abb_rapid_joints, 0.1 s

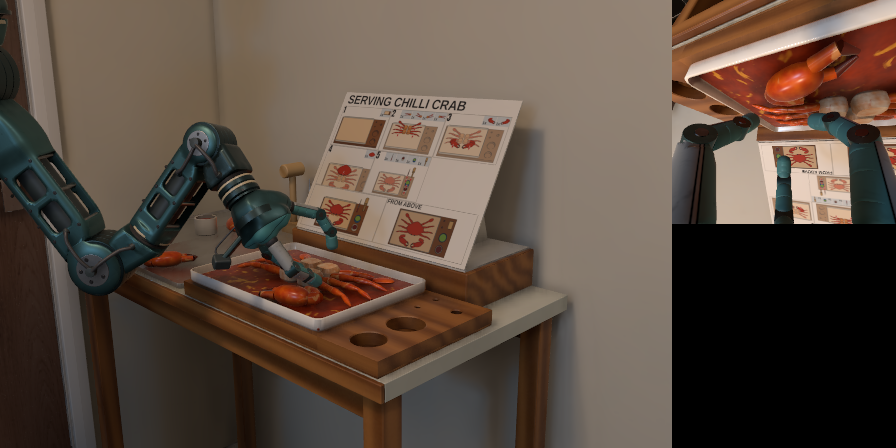R joints 54 25 118 -21 -106 -89, 393 -407 100, 63 -30 -71, 68 65 33, 64, tips 0 -41 152, 35 20 152, -35 20 152. Torso joints 611. Base. Camera -384 -1147 434, 72 64 -25, 66 -75 -2
MoveAbsJ [53.6,25.1,117.7,-21.1,-105.9,-88.6], vmax, fine, tool0;
g_MoveTo 64.5;
Set_thumb [0.0,-41.2,152.4];
Set_index [35.1,20.2,152.4];
Set_middle [-34.6,20.0,152.2];
Set_torso [610.8];
Set_base [0.0,0.0,0.0];

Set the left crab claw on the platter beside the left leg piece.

MoveAbsJ [53.7,25.3,117.7,-21.1,-106.1,-88.7], vmax, fine, tool0;
g_MoveTo 64.1;
Set_index [34.6,20.5,152.4];
Set_middle [-34.6,20.0,152.0];
Set_base [-0.2,0.0,0.0];
